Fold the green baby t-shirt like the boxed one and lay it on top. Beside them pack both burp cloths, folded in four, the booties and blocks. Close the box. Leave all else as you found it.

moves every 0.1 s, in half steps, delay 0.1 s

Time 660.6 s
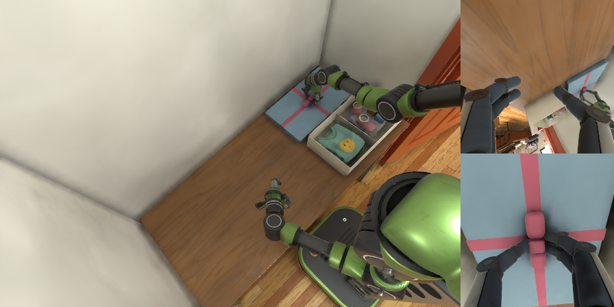C563 R557803464501600498566497425020t500482645i512519647m488518646e608710384 L510785338527582550473456586052t500535645i512466646m488466647e573721255

R501478498
R501476496
R501470496
R501462498
R501448498
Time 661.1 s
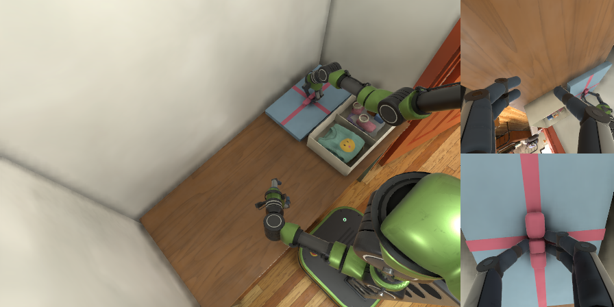C563 R557798463501600498566497425020t500482645i512519647m488518646e609712382 L510785338527582550473456586052t500535645i512466646m488466647e573721255

R503436499
R503428499
R503426499
R501428498
R501436498
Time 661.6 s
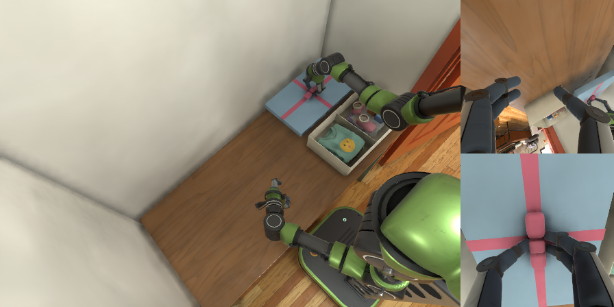C563 R557785464501600498567498425020t500482645i512519647m488518646e611714378 L510785338527582550473456586052t500535645i512466646m488466647e573721255

R501448498
R501460498
R501474498
hold
hold
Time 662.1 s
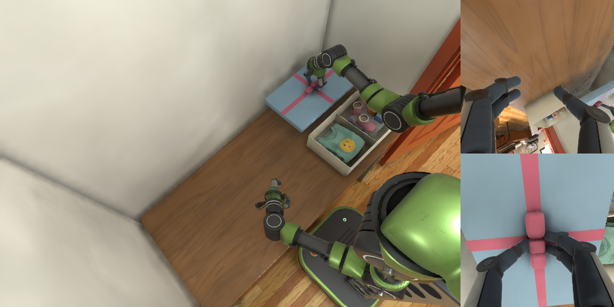C563 R557776464501600498566498425020t500482645i512519647m488518646e612715377 L510785338527582550473456586052t500535645i512466646m488466647e572721255

hold
hold
R512498487
R526498474i500480492
R541498456501500498500
R552498446
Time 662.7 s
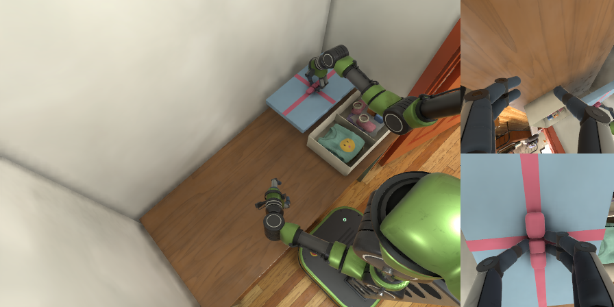C563 R560776461501600498566498425020t500482645i512519647m488518646e613716375 L510785338527582550473456586052t500535645i512466646m488466647e573721255

R558498437
R560498436
R561500434
R560500436
R560500436499498497500
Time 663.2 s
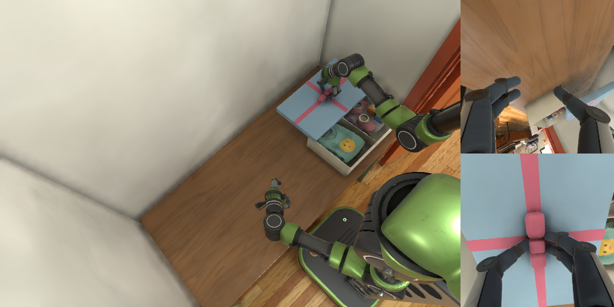C563 R572775448502600498566498425020t500482645i512519647m488518646e622722361 L510785338527582550473456586052t500535645i512466646m488466647e572721255

R560498436
R558498435
R560498436
R560498436
R560498436
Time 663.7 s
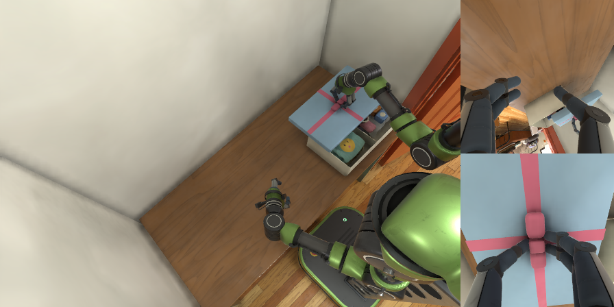C563 R585775435503600498567497426020t500482645i512519647m488518646e630724346 L510785338527582550473456586052t500535645i512466646m488466647e572721255

R560500436
R558502435
R555504438
R548506444
R539506456
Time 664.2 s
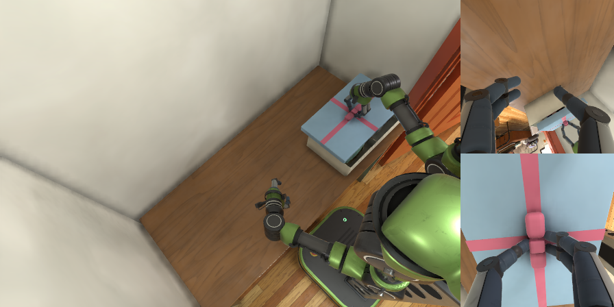C563 R597776421503600498567497426020t500482645i512519647m488518646e637724330 L510785338527582550473456586052t500535645i512466646m488466647e572721255

R531504467
R519502480
R509502489499500497500
hold
R501498498
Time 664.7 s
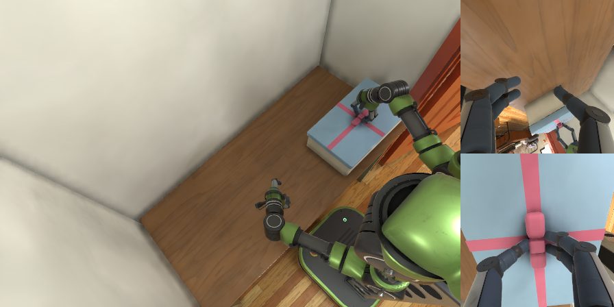C563 R602777416503600498567496426020t500482645i512519647m488518646e639723322 L510785338527582550473456586052t500535645i512466646m488466647e572721255

R502498501500500500500
hold
hold
R503500499
R503502499
R504504501501500503500
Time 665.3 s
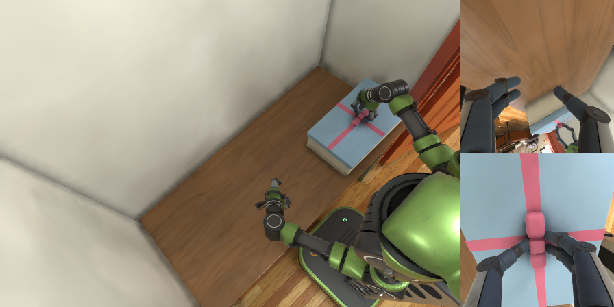C563 R602777416504600498567496426020t500482645i512519647m488518646e639723322 L510785338527582550473456586052t500535645i512466646m488466647e572721255

hold
R502502501
hold
hold
hold
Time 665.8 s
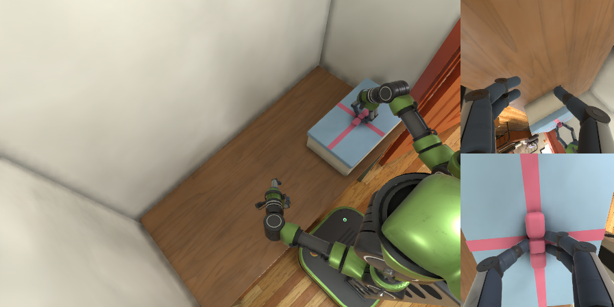C563 R602778416503600498567497426020t500482645i512519647m488518646e639723322 L510785338527582550473456586052t500535645i512466646m488466647e572721255

hold
R501502498
R501506498
R501508498
R501508498
R501508498
R501508498
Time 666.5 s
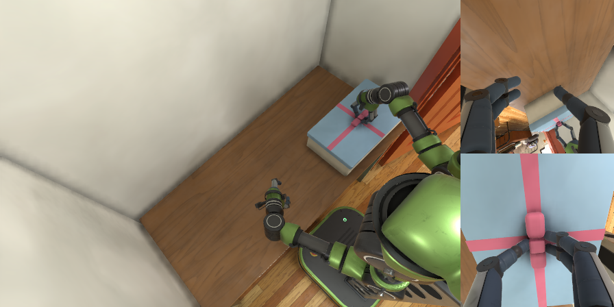C563 R602780416503600498567497426020t500482645i512519647m488518646e639723322 L510785338527582550473456586052t500535645i512466646m488466647e572721255

R501510498
R503510499t500521491i500479491
R503510499
R501508498
R500508500
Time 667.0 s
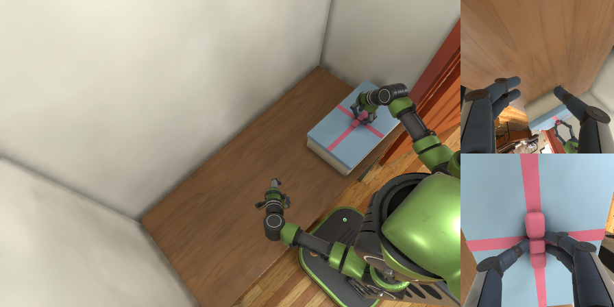C563 R602782416503600498567497426020t500482645i512519647m488518646e639723322 L510785338527582550473456586052t500535645i512466646m488466647e572721255

R500508500
R500508500
R501510498
R501510498
R501510498
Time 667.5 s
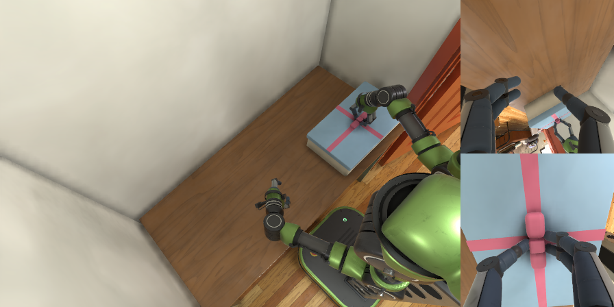C563 R602784416503600498567497426020t500482645i512519647m488518646e639723322 L510785338527582550473456586052t500535645i512466646m488466647e572721255

R501510498
R501498498
hold
hold
hold
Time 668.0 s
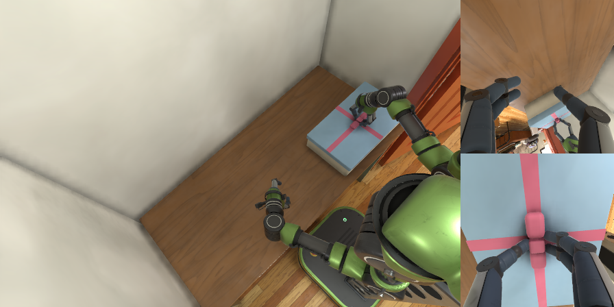C563 R602784416503600498567497426020t500482645i512519646m488518646e639723322 L510785338527582550473456586052t500535645i512466646m488466647e572721255

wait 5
R501504498
R503506499
R503508499
hold
hold
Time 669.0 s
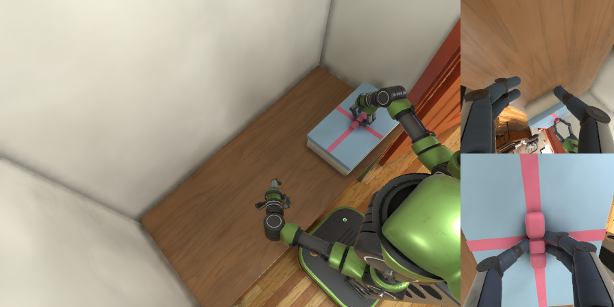C563 R602785416502600498567497426020t500482645i512519646m488518646e639723322 L510785338527582550473456586052t500535645i512466646m488466647e572721255

R501508498
hold
hold
hold
R501510498
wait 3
R501504498
R501498498
hold
hold
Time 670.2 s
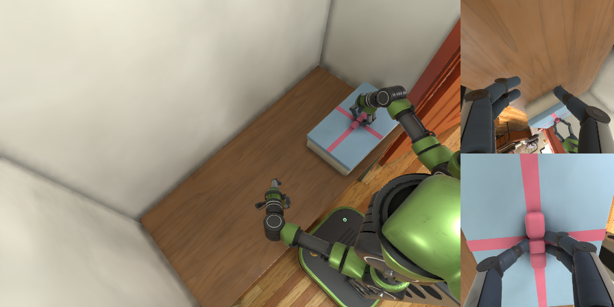C563 R602784416503600498567497426020t500482645i512519646m488518646e639723322 L510785338527582550473456586052t500535645i512466646m488466647e572721255

hold
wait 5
R503502499t500511496i500489496m500491497 Lt500509500i500492500m500492500
Rt500499500i500499500m500499500 Lt500517500i500483500m500483500
Rt500499500i500501500m500501500 Lt500523500i500476500m500476500
Rt500498500i500503500m500503500 Lt500526500i500474500m500478500
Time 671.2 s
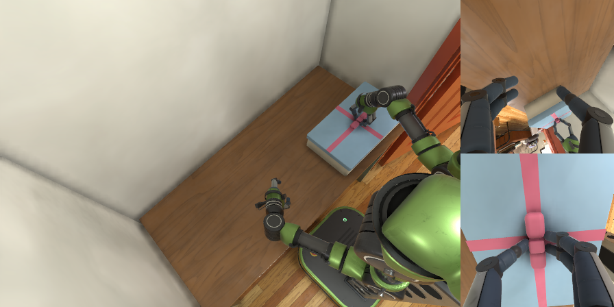C563 R602784416503600498567497426021t500480645i512519646m488519646e639723322 L510785338527582550473456586068t500543646i512459647m488459647e572721255

Rt500497500i500504500m500504500 Lt500524500i500476500m500480500
Rt500492500i500508500m500508500 Li500484499m500487500
Rt500484500i500515500m500516500 Lm500489499
Rt500478500i500522500m500522500
Rt500474500i500526500m500526500
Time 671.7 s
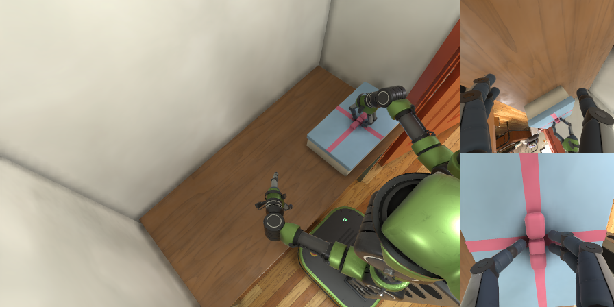C563 R602785416503600498567497426040t500471645i512528647m488528647e639723322 L510785338527582550473456586126t500575646i512427647m488429647e572721255

Rt500474500i500527500m500527500
Rt500473500i500525500m500527500
Rt500478500i500522499m500519500
hold
Rm500506499
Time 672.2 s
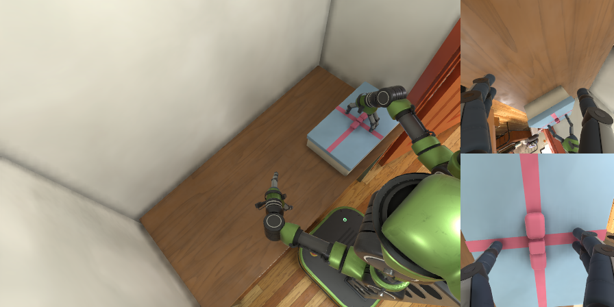C563 R602785416503600498567497426121t500430646i512568647m488568647e639723322 L510785338527582550473456586126t500575646i512426646m488426646e572721255

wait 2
Rm500501500
hold
R501498498
R501496498
R501494498
R501490498
R501482498
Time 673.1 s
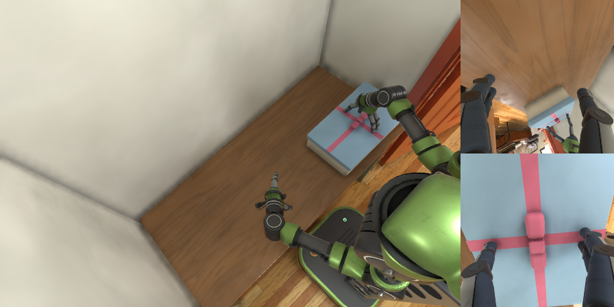C563 R602784416503600498567497426126t500425646i512574646m488574646e639723322 L510785338527582550473456586126t500575646i512426646m488426646e572721255

R501472498
R500456500
R500438500500498500500
R501426498500496500500
R501420496499490502500
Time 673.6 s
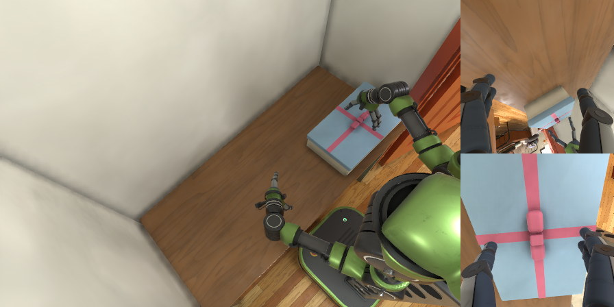C563 R602777416503600498567497426126t500425646i512574646m488574646e639723322 L510785338527582550473456586126t500575646i512426646m488426646e572721255

R500418494499486502500
R501418492500484500500
R500420489500484500500
R501426487500486500500
R499438487499488502500
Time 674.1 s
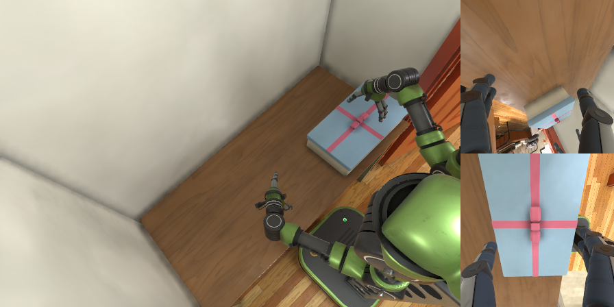C563 R602760415502600499574497433126t500425646i512574646m488574646e638723324 L510785338527582550473456586126t500575646i512426646m488426646e572721255

R498452488499490502500
R499468491
R501482496500496500500
hold
hold
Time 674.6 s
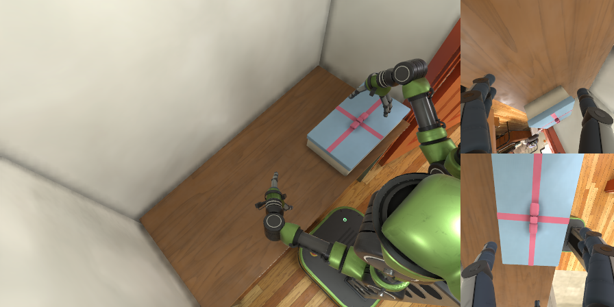C563 R602750413502600499578498438126t500425646i512574646m488574646e637723325 L510785338527582550473456586126t500575646i512426646m488426646e572721255

R501498498
hold
hold
hold
R501500498
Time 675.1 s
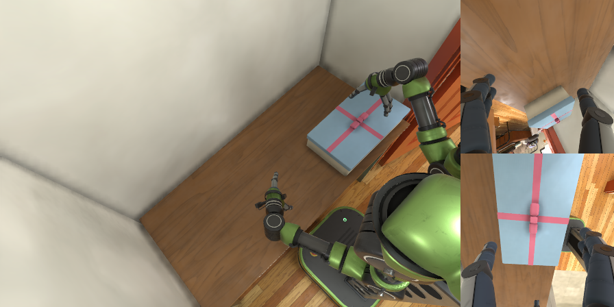C563 R602750413502600499578498438126t500425646i512574646m488574646e637723325 L510785338527582550473456586126t500575646i512426646m488426646e572721255

hold
hold
hold
hold
hold
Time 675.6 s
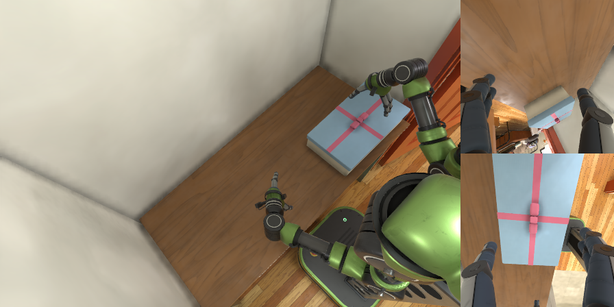C563 R602750413502600499578498438126t500425646i512574646m488574646e637723325 L510785338527582550473456586126t500575646i512426646m488426646e572721255

done
